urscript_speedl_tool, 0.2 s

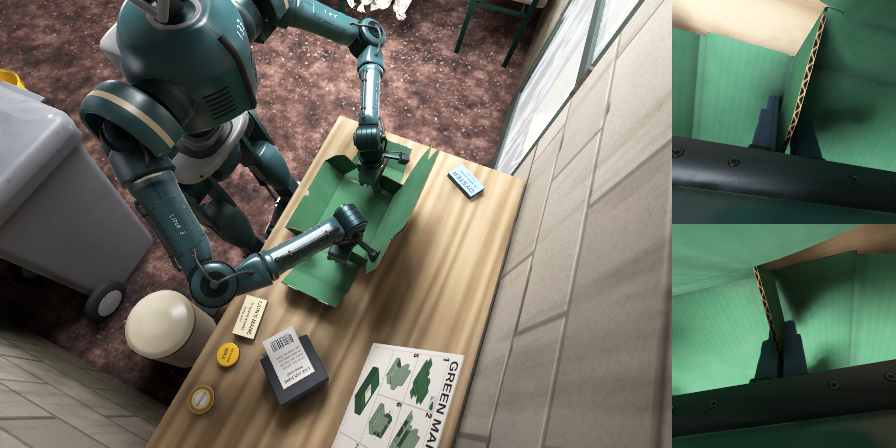R 19 941 374, -5 100 4, -42 1 -91, 3. L 125 964 595, 21 97 -9, -41 1 -91, 13. Base. Camera 1783, 0 90 44, 100 0 0

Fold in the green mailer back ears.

speedl(in_tool([-0.004, 0.001, 0.019, -0.03, 0.25, -0.01]), a=5) # right
rq_move(246) # right
speedl(in_tool([0.002, -0.004, -0.008, 0.00, 0.00, 0.00]), a=5) # left
rq_move(209) # left
set_base([0.000, 0.000, 0.00])
